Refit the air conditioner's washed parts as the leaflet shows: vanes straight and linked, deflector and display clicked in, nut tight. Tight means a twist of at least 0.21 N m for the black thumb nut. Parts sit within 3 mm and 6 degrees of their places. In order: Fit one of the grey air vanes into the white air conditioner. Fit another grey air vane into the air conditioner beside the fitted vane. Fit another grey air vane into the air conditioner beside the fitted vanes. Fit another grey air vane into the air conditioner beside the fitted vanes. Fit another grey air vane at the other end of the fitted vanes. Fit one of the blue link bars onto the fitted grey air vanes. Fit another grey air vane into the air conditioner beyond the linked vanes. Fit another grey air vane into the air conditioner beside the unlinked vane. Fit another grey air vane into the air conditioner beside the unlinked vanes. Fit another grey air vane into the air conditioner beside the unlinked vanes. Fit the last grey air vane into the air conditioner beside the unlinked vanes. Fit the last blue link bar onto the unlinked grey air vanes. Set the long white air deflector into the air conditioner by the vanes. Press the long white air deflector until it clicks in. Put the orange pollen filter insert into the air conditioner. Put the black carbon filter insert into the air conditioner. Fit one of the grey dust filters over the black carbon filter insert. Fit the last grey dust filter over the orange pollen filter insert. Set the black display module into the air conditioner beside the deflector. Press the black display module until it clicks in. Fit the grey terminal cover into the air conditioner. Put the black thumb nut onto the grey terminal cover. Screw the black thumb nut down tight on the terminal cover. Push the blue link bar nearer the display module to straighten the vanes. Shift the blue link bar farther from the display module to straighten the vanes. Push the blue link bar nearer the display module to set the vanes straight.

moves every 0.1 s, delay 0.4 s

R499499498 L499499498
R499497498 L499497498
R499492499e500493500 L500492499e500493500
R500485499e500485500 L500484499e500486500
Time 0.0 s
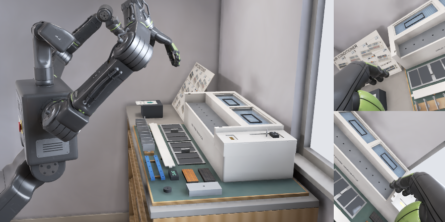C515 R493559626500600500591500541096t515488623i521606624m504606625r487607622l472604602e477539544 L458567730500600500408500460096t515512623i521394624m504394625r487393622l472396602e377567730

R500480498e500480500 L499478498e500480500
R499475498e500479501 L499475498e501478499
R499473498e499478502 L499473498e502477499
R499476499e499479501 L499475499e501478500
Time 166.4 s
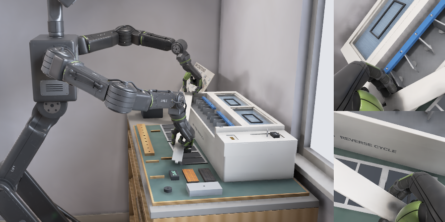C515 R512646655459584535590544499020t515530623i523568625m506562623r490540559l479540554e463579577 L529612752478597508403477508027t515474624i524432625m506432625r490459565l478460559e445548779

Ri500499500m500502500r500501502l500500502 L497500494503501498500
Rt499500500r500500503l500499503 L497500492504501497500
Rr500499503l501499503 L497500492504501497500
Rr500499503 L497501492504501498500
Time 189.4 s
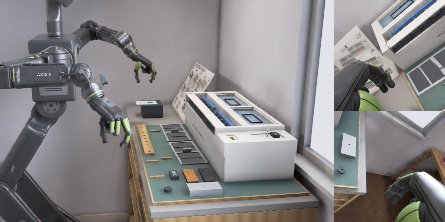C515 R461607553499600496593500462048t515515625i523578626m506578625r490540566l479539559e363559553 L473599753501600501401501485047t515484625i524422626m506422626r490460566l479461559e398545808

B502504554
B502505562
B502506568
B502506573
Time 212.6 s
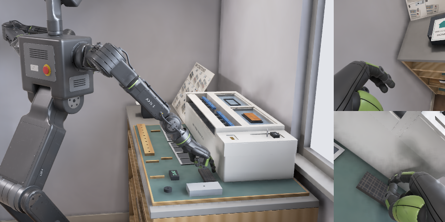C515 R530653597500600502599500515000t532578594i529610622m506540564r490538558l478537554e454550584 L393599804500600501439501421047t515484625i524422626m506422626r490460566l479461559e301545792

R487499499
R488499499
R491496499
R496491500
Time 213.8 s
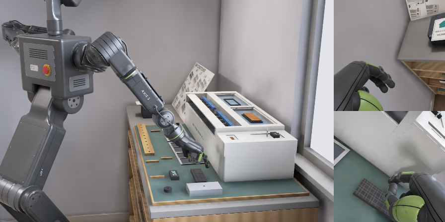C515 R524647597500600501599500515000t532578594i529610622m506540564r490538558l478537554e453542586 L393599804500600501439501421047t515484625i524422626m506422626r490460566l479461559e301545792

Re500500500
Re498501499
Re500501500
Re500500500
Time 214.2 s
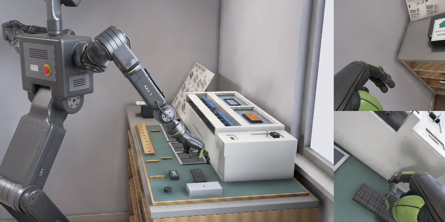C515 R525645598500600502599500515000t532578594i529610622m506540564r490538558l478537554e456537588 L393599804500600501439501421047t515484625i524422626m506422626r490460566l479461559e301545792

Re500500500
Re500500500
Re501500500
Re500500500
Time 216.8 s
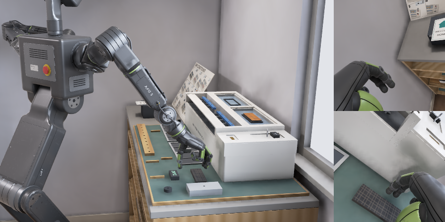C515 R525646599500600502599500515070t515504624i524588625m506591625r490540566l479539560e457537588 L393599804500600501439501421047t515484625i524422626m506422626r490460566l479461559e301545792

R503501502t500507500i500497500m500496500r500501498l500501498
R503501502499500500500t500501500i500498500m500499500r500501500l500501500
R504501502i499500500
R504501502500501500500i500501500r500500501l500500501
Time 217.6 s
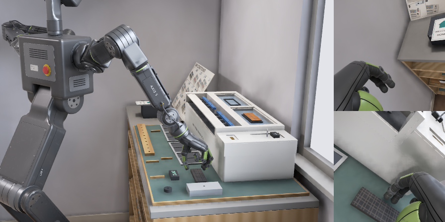C515 R528648600500600501599500514046t515516624i524577625m506578625r490541566l479539559e463536592 L393599804500600501439501421047t515484625i524422626m506422626r490460566l479461559e301545792

R503501501
hold
hold
R499499501
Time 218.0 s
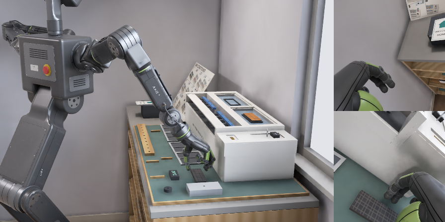C515 R529648600500600502599500513048t515515624i524578625m506578625r490541566l478539560e466537592 L393599804500600501439501421047t515484625i524422626m506422626r490460566l479461559e301545792

hold
hold
R500499501
Re509494507
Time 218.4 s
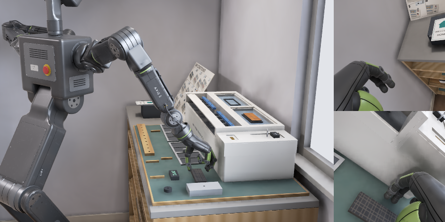C515 R531649600500600502599500513048t515515624i524578625m506578625r490541566l478539560e466538592 L393599804500600501439501421047t515484625i524422626m506422626r490460566l479461559e301545792

R500498501e516491512
R500498501e516491513
R500498501499501500500e515493513
Re515494513
R500498500500500500500e515495513
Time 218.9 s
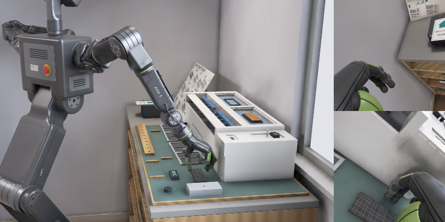C515 R531649600500600502599500513048t515515624i524578625m506578625r490541566l478539560e468537594 L393599804500600501439501421047t515484625i524422626m506422626r490460566l479461559e301545792

Re514496512
hold
hold
hold
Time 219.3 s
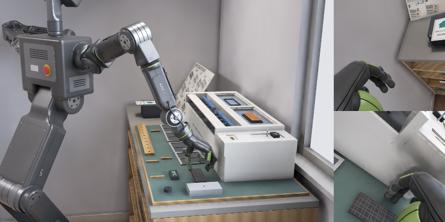C515 R531649601500600501599500512048t515515624i524578625m506578625r490541566l478539560e475533600 L393599804500600501439501421047t515484625i524422626m506422626r490460566l479461559e301545792

R499500501
R498505501
R498509501500500499500
R498511500
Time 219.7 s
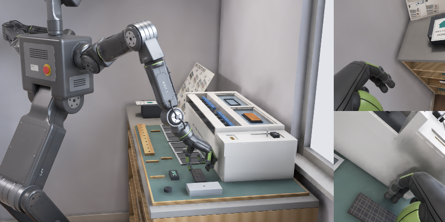C515 R531649601499600501599500513048t515515624i524578625m506578625r490541566l478539560e478532603 L393599804500600501439501421047t515484625i524422626m506422626r490460566l479461559e301545792

R499510500
R499507500e499508496
Re491505491
Re487502489
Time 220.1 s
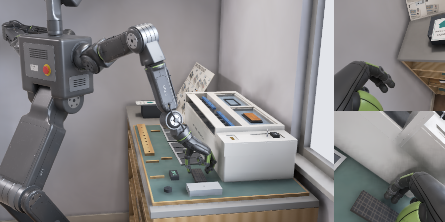C515 R530652601500600501599500512048t515515624i524578625m506578625r490541566l478539560e480534603 L393599804500600501439501421047t515484625i524422626m506422626r490460566l479461559e301545792

Re487503489
R499499501e487504489
R499500501e487506489
Re488506490
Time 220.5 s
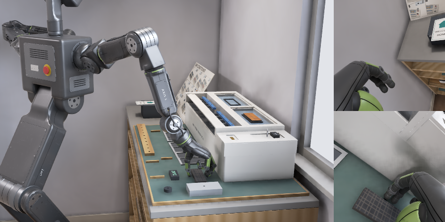C515 R530655601500600501599499512048t515515624i524578625m506578625r490541566l478539560e479537601 L393599804500600501439501421047t515484625i524422626m506422626r490460566l479461559e301545792

Rt500505500i500495500m500495500
R499500501e495503496
Rt500505500i500495500m500495500e496503497
Rt500505500i500495500m500495500
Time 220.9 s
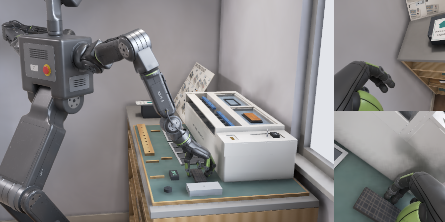C515 R530655601500600501599499513048t515515624i524578625m506578625r490541566l478539560e474539596 L393599804500600501439501421047t515484625i524422626m506422626r490460566l479461559e301545792

hold
Rt500502500i500499500m501500500
R500495501t501507499i499498499m500499499r500500499l501500499
R499485501t501512498i499495499m500496499r500500497l501500497
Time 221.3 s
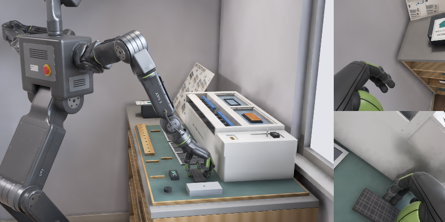C515 R530655601500600501599499512039t515518625i524573625m506573625r490541566l478539560e471541594 L393599804500600501439501421047t515484625i524422626m506422626r490460566l479461559e301545792

R498472502t501513497i499494498m499494498
R496458503t501513497i500492498m500493498r500500497l501500497
R496449507501500500500r500500497l501500498
R498447512t501513498l500500498
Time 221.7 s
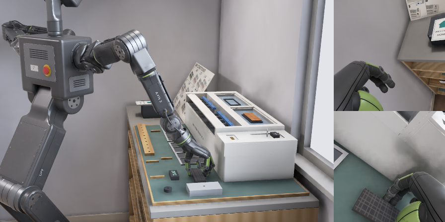C515 R530654601500600501599500513037t515520625i524571625m507572625r490541565l479539559e470540594 L393599804500600501439501421047t515484625i524422626m506422626r490460566l479461559e301545792

R501449518501500501500i499493499r500500497l500500498
R505452523503500502500
R509456527505499503500r500501497l500501498e479492497
R511459530505499503500e489493500
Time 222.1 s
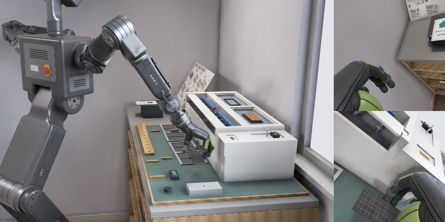C515 R529635602501600502599499513035t515521624i524571625m507571625r490540561l479539556e461529593 L393599804500600501439501421047t515484625i524422626m506422626r490460566l479461559e301545792

R513462534505499503500e498492504
R515465537505499503500r499501498l500501498
R516469540505499503500
R518473543505499503500
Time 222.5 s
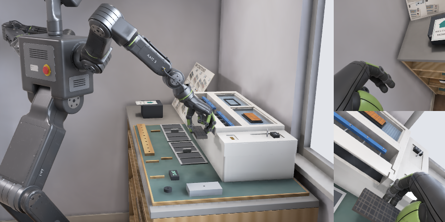C515 R531615613497600506599502514035t515520624i524571625m507571625r490541558l479540553e451520594 L393599804500600501439501421047t515484625i524422626m506422626r490460566l479461559e301545792

R520476544505499503500
R521479544505499503500
R521483545505499503500e528499515
R521486546505499503500
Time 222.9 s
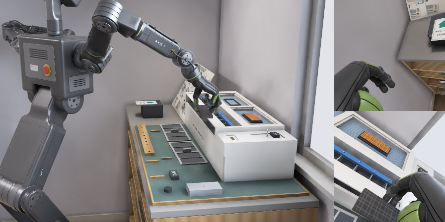C515 R537600630492599513599506515035t515520624i524571625m507571625r490542556l478541551e453516597 L393599804500600501439501421047t515484625i524422626m506422626r490460566l479461559e301545792

R522489547504499503500
R523492547504499503500
R522498547505499503500
R521505545504499502500e533514521
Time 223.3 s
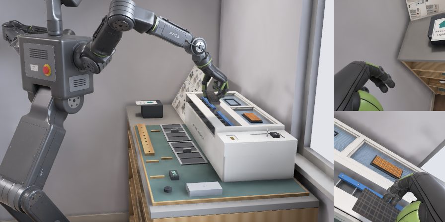C515 R546592650487597520598510517035t515520624i524571625m507571625r490542556l478541551e463515603 L393599804500600501439501421047t515484625i524422626m506422626r490460566l479461559e301545792

R520506544e530508527
R518500546498500497500e526498534
R516497548495501495500e522489543
R514503550494501494500e520485553
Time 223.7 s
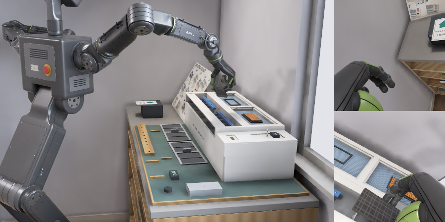C515 R556590671481595525597514520035t515520624i524571625m507571625r490542556l478541551e478519611 L393599804500600501439501421047t515484625i524422626m506422626r490460566l479461559e301545792

R514510551494500493500e518488559
R514513550493500493500
R514516550493501494500
R513519549493501494500e515513556
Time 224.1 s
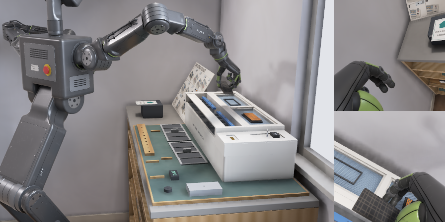C515 R563591688483596523597513519035t515520624i524571625m507571625r490542556l478541551e490519626 L394599804500600502439501421047t515484625i524422626m506422626r490460566l479461559e301545792

R513522547493500494500e515524548
R513524545494500493500e513529546
R510525538495500494500e510530539
R506523526496500496500e508528526
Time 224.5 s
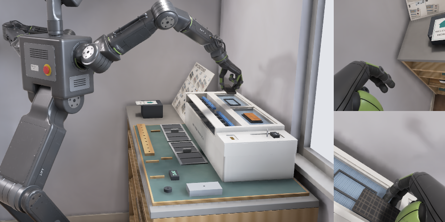C515 R570599712492599511599506516035t515520624i524571625m507571625r490542556l478541551e497517652 L393599805500600501439501421047t515484625i524422626m506422626r490460566l479461559e301545792

R503516513
R500506505
hold
hold
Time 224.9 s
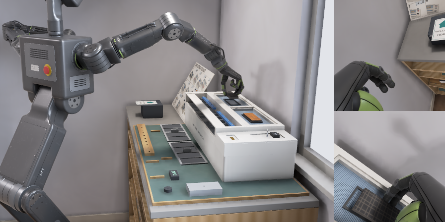C515 R576610729499600502599501515035t515520624i524571625m507571625r490542556l478541551e503529671 L393599805500600501439501421047t515484625i524422626m506422626r490460566l479461559e301545791

R499499499
hold
hold
R499499498
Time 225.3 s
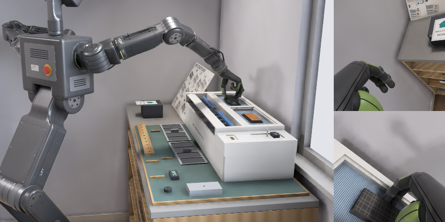C515 R576613731500600501599500515035t515520624i524571625m507571625r490542556l478541551e504533675 L393599804500600501439501421047t515484625i524422626m506422626r490460566l479461559e300545791

hold
R499498498
hold
hold
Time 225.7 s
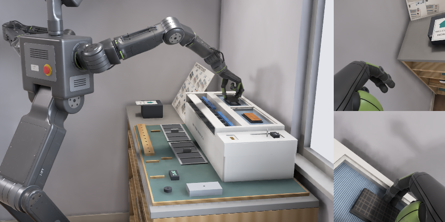C515 R576614731500600501599499515035t515520624i524571625m507571625r490542556l478541551e504533675 L393599805500600501439501421047t515484625i524422626m506422626r490460566l479461559e300545791

R500500502500501500500
R501501503501502501500
R501500502
R500499500
hold
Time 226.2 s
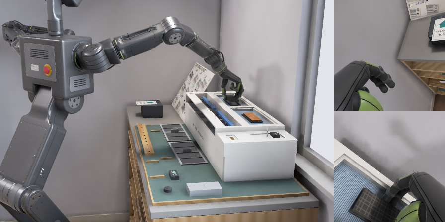C515 R576614731500600501599499515035t515520624i524571625m507571625r490542556l478541551e504533675 L393599804500600501439501421047t515484625i524422626m506422626r490460566l479461559e300545791

hold
hold
hold
R499498500
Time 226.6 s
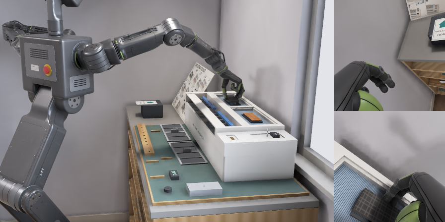C515 R577614732499600502599500513035t515520624i524571625m507571625r490542556l478541551e504535676 L393599804500600501439501421047t515484625i524422626m506422626r490460566l479461559e301545791

hold
R499498499
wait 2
R499499499499500498500
R499499499498501496500
R498500500498501496500
R498500500498500496500e499500503
R499500499498500495500t502514498m499494499r500501499
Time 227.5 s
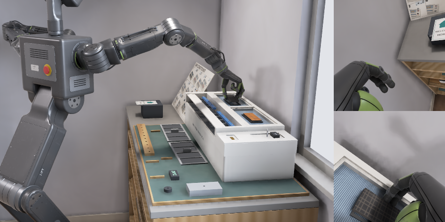C515 R577614732500600502599500513035t515520624i524571625m507571625r490542556l478541551e504535676 L393599804500600501439501421047t515484625i524422626m506422626r490460566l479461559e300545791

R499501499498500496500e500502501
R499501499
R498503499e503506498
R498502500e503506498
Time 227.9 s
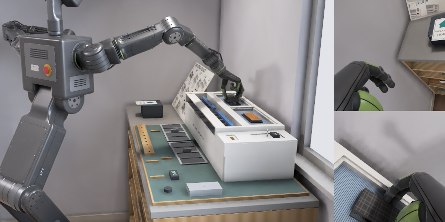C515 R577614732505600499599495513035t515520624i524571625m507571625r490542556l478541551e503533678 L393600805500600501439501421047t515484625i524422626m506422626r490460566l479461559e300545791

R498500500e502504500
R499499501499500504500e502508501
R500500500499500508500
R501501499501500507500
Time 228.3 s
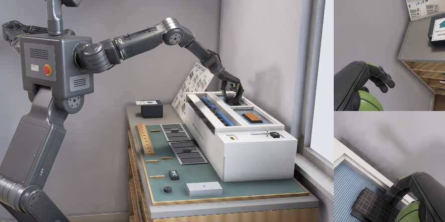C515 R577615732509600497599492513035t515521625i524571625m506571625r490543556l478541551e504534677 L393599804500600501439501421047t515484625i524422626m506422626r490460566l479461559e300545791

R500501498503500503500
R499500498504500501500
R499500498504500500500t500510498i500495499m500495498
Rt500503500i500498500m500498500
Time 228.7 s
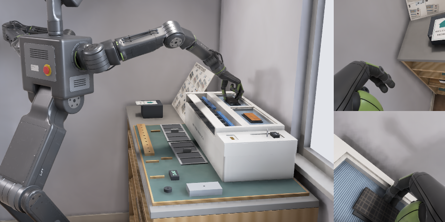C515 R577616732501600497599499513035t516521625i524571625m506571625r490543556l478541551e505537677 L393600804500600501439501421047t515484625i524422626m506422626r490460566l479461559e300545791

R499500498501500500500t500499500i500501500m500501500
Rt500497500i500503500m500503500
Rt500495500i500505500m500505500
R500500499i500506500m500507500r500500503l500500503
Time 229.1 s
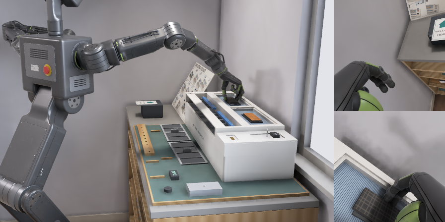C515 R577616732500600501599500513035t515521625i524571625m506571625r490543556l478541551e506538674 L393599804500600501439501421047t515484625i524422626m506422626r490460566l479461559e300545791

R500498499t500498500i500504500m500507501r500499503l500499503
R499493500r500498507l501498506
R499487500m501500500r500499504l500499504
R499490499t500501500m500499500
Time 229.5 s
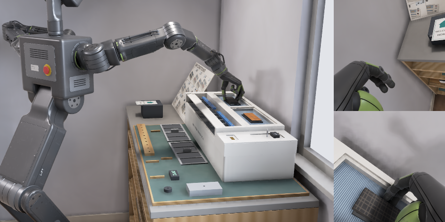C515 R577616732500600502599500513043t515516625i524575626m506574625r490543556l478541551e506538674 L393599805500600501439501421047t515484625i524422626m506422626r490460566l479461559e301545791

Rr500500502l500500502
hold
Rm500499500r500500502
Rt500506500i500494500m500493500r500499503l501499501
